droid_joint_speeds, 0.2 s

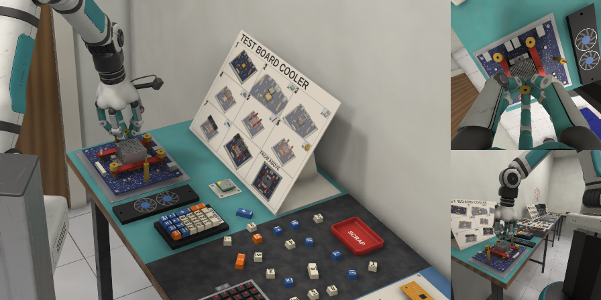R joints 13 29 107 -12 41 -139, 571 -157 104, 3 -15 -99, -70 70 -13, 15, tips 0 -17 146, 14 -5 146, 9 12 146, -9 12 146, -16 -6 146. Torso joints 708. Base. Camera -953 -409 1085, 83 1 -56, 3 -100 4

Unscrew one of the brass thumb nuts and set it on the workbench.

[0.33, 0.12, -0.18, 0.18, 0.09, 1.40, 1.00, 0.000, 0.010, 0.000, -0.010, 0.004, -0.005, -0.009, -0.006, -0.005, 0.006, -0.005, -0.005, 0.005, 0.005, -0.005, 0.000, 0.000, 0.000, 0.00]
